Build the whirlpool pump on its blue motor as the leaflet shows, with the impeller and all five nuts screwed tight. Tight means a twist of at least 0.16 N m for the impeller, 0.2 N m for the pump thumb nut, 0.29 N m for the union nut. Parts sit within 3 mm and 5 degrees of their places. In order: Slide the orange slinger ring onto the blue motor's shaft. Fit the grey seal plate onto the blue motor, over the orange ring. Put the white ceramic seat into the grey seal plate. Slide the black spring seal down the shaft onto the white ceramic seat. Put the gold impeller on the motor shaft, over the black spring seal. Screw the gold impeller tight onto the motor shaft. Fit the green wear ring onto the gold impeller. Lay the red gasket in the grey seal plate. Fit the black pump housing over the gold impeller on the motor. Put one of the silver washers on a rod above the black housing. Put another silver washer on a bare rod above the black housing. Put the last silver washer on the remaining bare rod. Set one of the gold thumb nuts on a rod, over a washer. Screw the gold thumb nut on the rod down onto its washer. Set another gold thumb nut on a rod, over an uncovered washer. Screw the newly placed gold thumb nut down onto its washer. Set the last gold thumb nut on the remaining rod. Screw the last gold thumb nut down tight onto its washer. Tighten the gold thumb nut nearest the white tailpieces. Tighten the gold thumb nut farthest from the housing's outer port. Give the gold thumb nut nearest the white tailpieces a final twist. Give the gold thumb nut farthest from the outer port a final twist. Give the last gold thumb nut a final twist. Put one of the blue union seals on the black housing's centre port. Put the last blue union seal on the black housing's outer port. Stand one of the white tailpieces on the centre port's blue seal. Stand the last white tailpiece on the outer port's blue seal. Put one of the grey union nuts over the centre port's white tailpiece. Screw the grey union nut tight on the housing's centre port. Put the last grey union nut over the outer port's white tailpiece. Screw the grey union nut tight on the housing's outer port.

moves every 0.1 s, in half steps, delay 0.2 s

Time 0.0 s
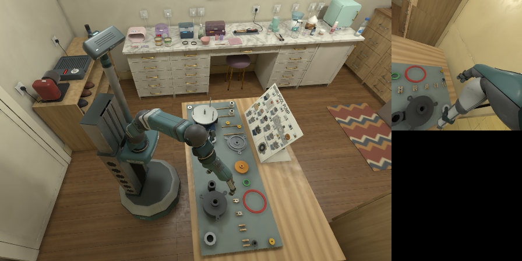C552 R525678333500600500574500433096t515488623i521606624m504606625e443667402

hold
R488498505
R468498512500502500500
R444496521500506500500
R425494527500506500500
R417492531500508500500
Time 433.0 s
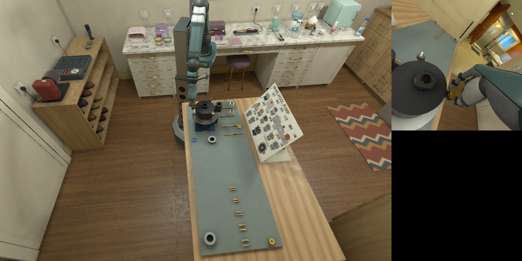C552 R497711473500600500484500401002t502535624i527559626m507544572e509608573

Rt512510497i493491496
Rt512511496
Rt511512496i495488496
Rt510513496
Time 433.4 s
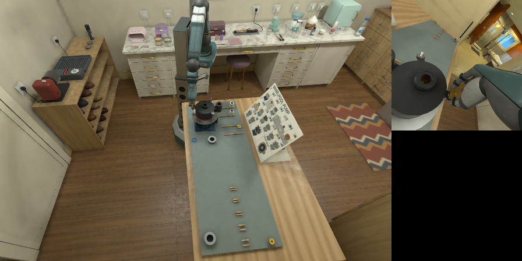C552 R497711473500600500484500401007t508531625i522562626m507544572e509608573

hold
Rt503498500i498502500
Rt502495500i499504500
Rt500495499i499504499
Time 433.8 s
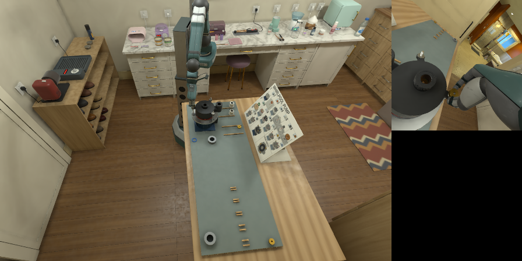C552 R497711472500600500484500401010t515529625i516564626m507544572e509608573

Rt494497499i504502499
Rt488501500i511499500
Rt484506500i515495500
Rt488508500i512493500
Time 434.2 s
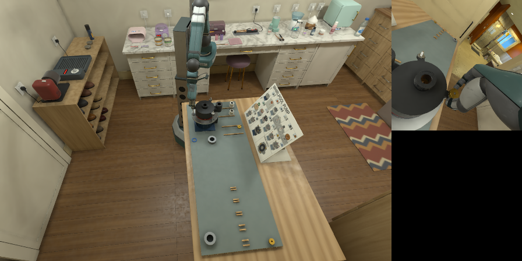C552 R497711473500600500484500401016t517525624i515568626m507544572e509608573

Rt496510499i504491499
Rt505512499i497489498
Rt509513499i493487497
Rt511508500i494491498
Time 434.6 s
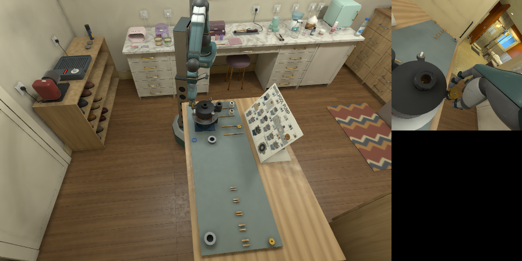C552 R497711473500600500484500401006t500532624i531561626m507544572e509608573

hold
Rt511508498i494491496
Rt511509498i494491496
Rt512509497i494491496
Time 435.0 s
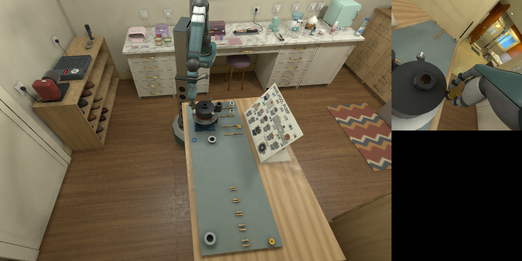C552 R497710473500600500484500401003t503534625i527559626m507544572e509608573

Rt512511496i494490496
Rt512512496i494489496
Rt510513496i495488496
Rt509513496
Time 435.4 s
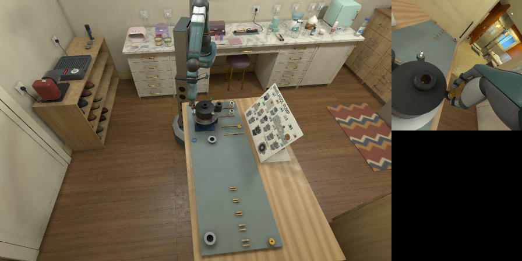C552 R497711473500600500484500401008t509531625i522563626m507544572e509608573

Rt503499500i498500500
Rt502496500i499503500
Rt501495500i499504500
Rt497497499i502503499
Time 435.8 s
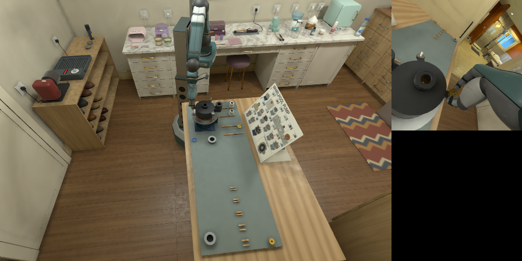C552 R497711472500600500484500401010t516529625i515565626m507544572e509608573

Rt490500499i509500499
Rt484504500i514496500
R500500500t485507500i514493500
Rt492508500i507492500
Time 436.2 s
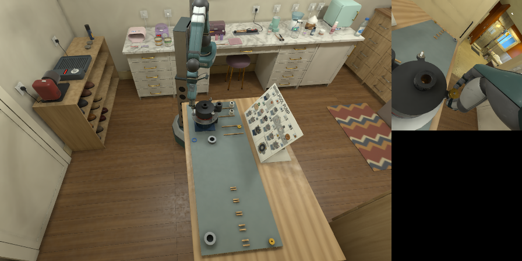C552 R497711473500600500484500401016t513525624i518568625m507544572e509608573

Rt502511499i499490498
Rt509513499i494488497
Rt510512498i494488496
Rt511508499i495491497
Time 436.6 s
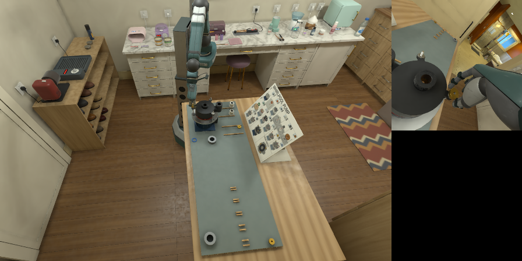C552 R497711473500600500484500401003t500534624i530559625m507544572e509608573

Rt511507499i494492497
Rt512507499
Rt512508497i493491496
Rt513510497i494490496
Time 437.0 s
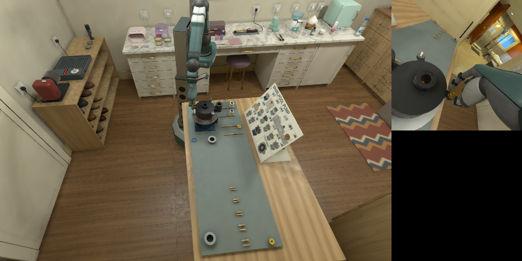C552 R497711473500600500484500401002t503534624i527559626m507544572e509608573

Rt512511496i494489496
Rt511512496i495488496
Rt510513496
hold
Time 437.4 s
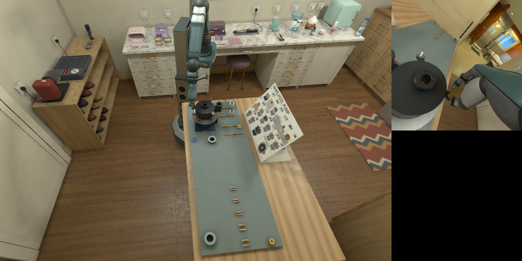C552 R497711472500600500484500401009t510530625i521563626m507544572e509608573

Rt503498500i499502500
Rt502495500i499505500
Rt499495500i500504500
Rt493498500i506502500
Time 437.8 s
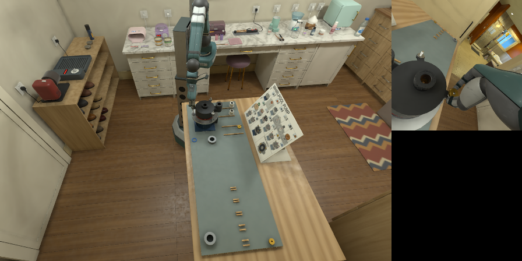C552 R497711472500600500484500401010t517529625i515565626m507544572e509608573

Rt486502500i512498500
Rt484507500i515494500
Rt488508499i510492499
Rt497510499i502491499
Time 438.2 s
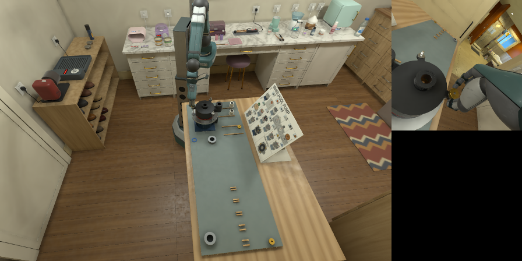C552 R497711473500600500484500401016t510525625i521568626m507544572e509608573

Rt506512499i495488498
Rt510513498i493487496
Rt511508499i494491497
Rt511507499
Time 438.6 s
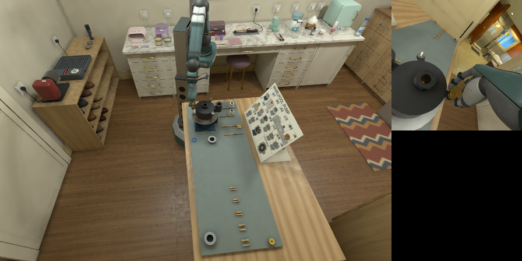C552 R497711473500600500484500401001t501535624i529558626m507544572e509608573

Rt512507499i495492497
Rt512508498i494491496
Rt512509497
Rt512511496i493490495
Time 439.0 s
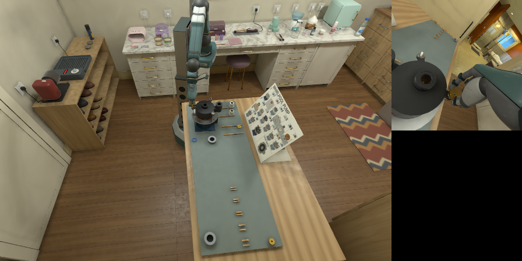C552 R497711473500600500484500401004t504533625i526560626m507544572e509608573

Rt511512496i494489496
Rt511513496
hold
Rt503499500i498501500
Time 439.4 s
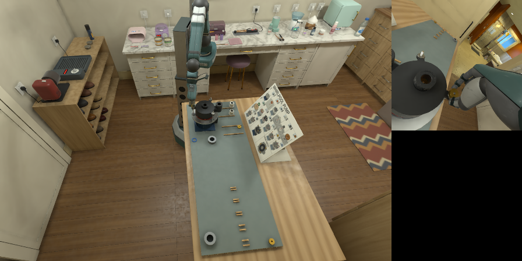C552 R497711472500600500484500401009t511530624i518564626m507544572e509608573

Rt502495500i499503500
Ri499504500
Rt496497500i503502500
Rt489500500i510500500
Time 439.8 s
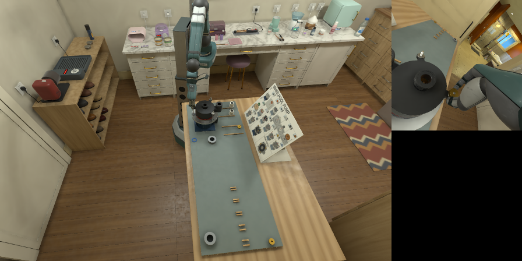C552 R497711473500600500484500401012t516528625i515566626m507544572e509608573

Rt484505500i515495500
Rt485507499i513493499
Rt494509499i506492499
Rt504511499i498490498
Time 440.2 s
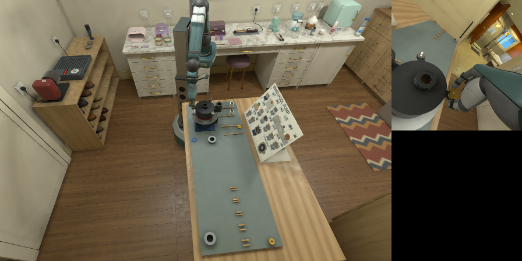C552 R497711473500600500484500401014t507526625i524567626m507544572e509608573

Rt509513499i493487497
Rt511508500
Rt511508499i495491497
Ri495491497
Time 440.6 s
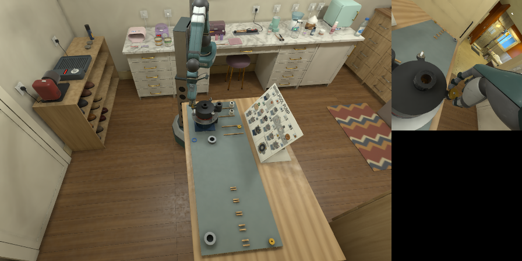C552 R497711473500600500484500401001t502535624i529558625m507544572e509608573

Rt512508498i494491497
Rt512509497i493491496
Rt512510496i493490495
Rt512511496i494489495
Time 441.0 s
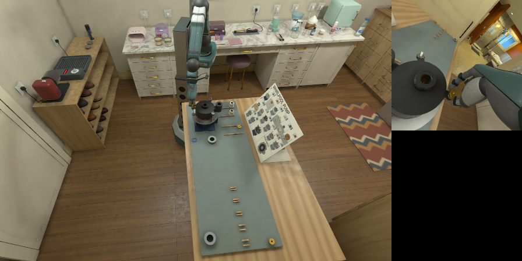C552 R497711473500600500484500401004t505533625i526560626m507544572e509608573

Rt511513496i495488496
hold
Rt504500500i497500500
Rt502497500i499503500
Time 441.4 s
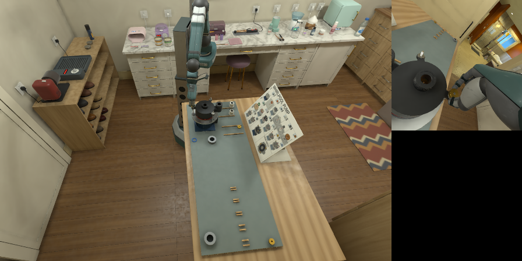C552 R497711472500600500484500401009t513530624i518564626m507544572e509608573

Rt501495500i499504500
Rt498496500i501503500
Rt492498500i508501500
Rt486503500i514497500
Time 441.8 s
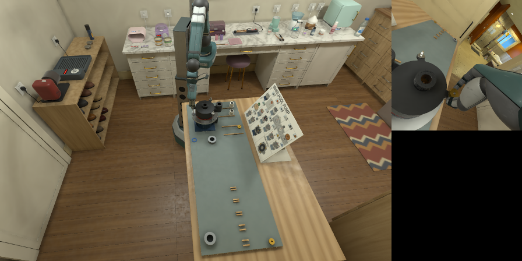C552 R497711473500600500484500401013t516528625i515567626m507544572e509608573

R500500500t485507500i515493500
Rt491509499i509492499
Rt499510499i500490498
Rt507513499i494488497
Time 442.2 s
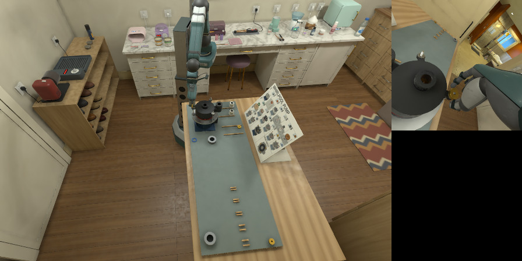C552 R497711473500600500484500401014t506526625i525567626m507544572e509608573

Rt510513498i493487496
Rt511508499i495491497
Ri495492497
Rt512507499i494492497
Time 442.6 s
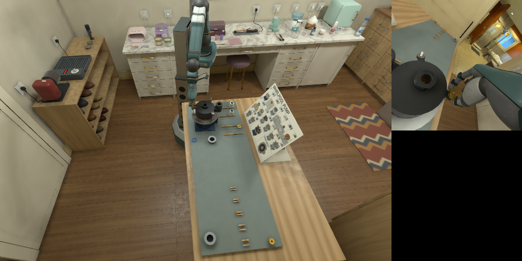C552 R497711473500600500484500401001t502535624i528558625m507544572e509608573

Rt512509497i493491496
Rt512510497i493491496
Rt512511496i493490496
Rt512512496
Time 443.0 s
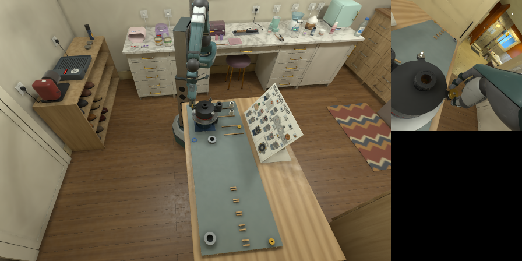C552 R497711473500600500484500401005t506532625i525561626m507544572e509608573

Ri497487496
Rt508514496
Rt503498500i498501500
Rt502495500i499504500
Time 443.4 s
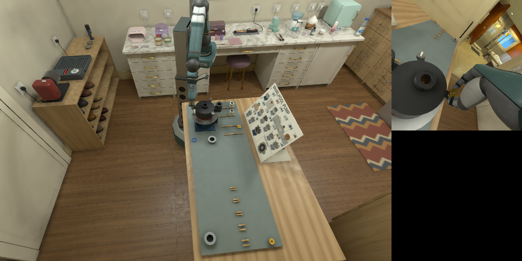C552 R497711472500600500484500401009t514530625i517564626m507544572e509608573

Rt500495500i499504500
Rt494497500i504502500
Rt487501500i511499500
Rt484506500i515495500
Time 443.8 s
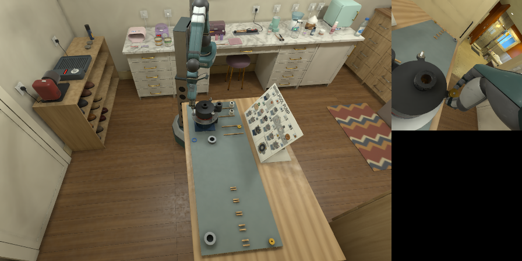C552 R497711473500600500484500401015t517526625i515568626m507544572e509608573

Rt487508499i512493499
Rt496509499i504491499
Rt505512499i497489498
Rt510513499i493487497
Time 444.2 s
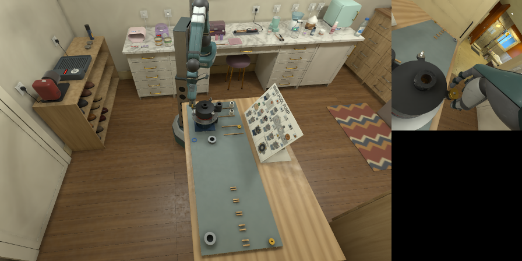C552 R497711473500600500484500401012t503528625i528565626m507544572e509608573

Rt511508499i494491497
hold
Rt511508498i495491496
Rt511509498i494491496
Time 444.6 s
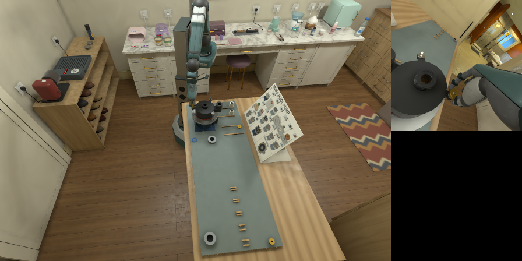C552 R497711473500600500484500401002t502535624i528559626m507544572e509608573

Rt512510497i494491496
Rt512510497i493490496
Rt512511496i494489496
Rt511513496i495488496
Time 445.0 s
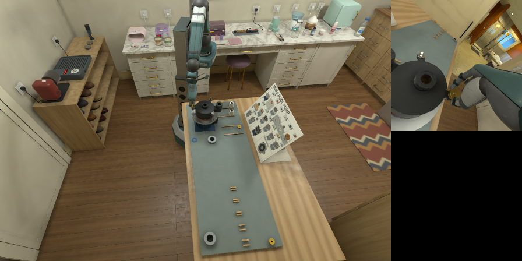C552 R497711473500600500484500401006t507532625i524562626m507544572e509608573

hold
Rt503499500i498500500
Rt501496499i499503500
Rt501495500i499504500
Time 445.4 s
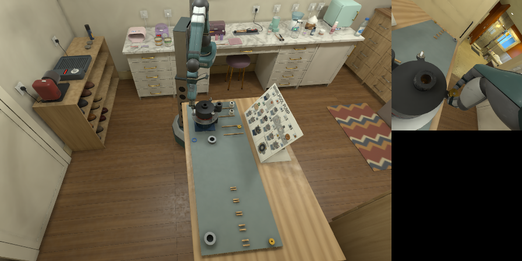C552 R497711472500600500484500401010t516530625i515564626m507544572e509608573

Rt497497500i502503500
Rt491499500i509500500
Rt485504500i514496500
R500500500t485507500i514493500
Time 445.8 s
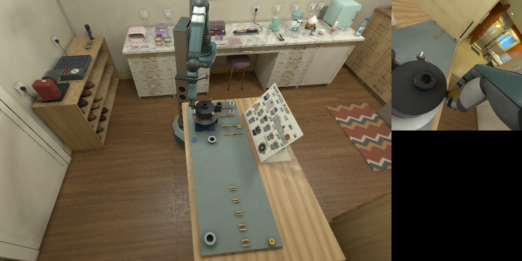C552 R497711473500600500484500401015t517526624i515568626m507544572e509608573

Rt492509499i508492499
Rt501511499i499490498
Rt509513499i494487497
Rt510512499i493488497
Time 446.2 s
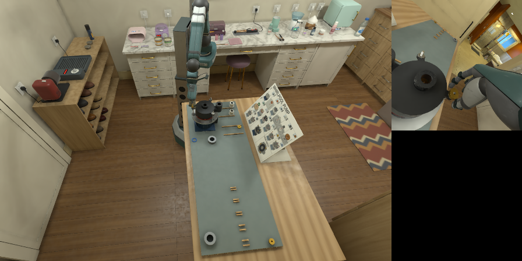C552 R497711473500600500484500401007t500531624i531562626m507544572e509608573

Rt511508499i495491497
Rt511507499i494492497
Rt512507498i494492496
Rt512509497i493491496
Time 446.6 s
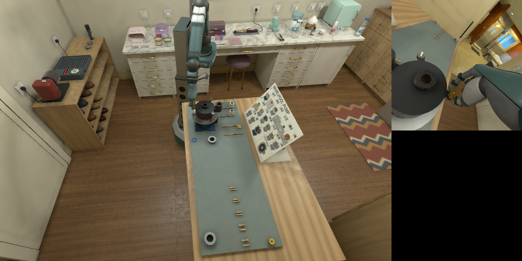C552 R497711473500600500484500401001t502535624i528558626m507544572e509608573

Rt512510497i494490496
Rt512511496i494489496
Rt511512496i495488496
Rt510513496
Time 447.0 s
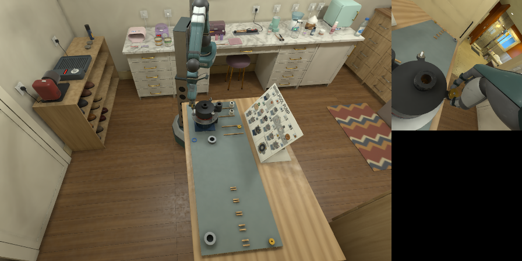C552 R497711473500600500484500401007t508531625i522562626m507544572e509608573

hold
Rt502498500i499502500
Rt501495500i499505500
Rt499495500i500504500
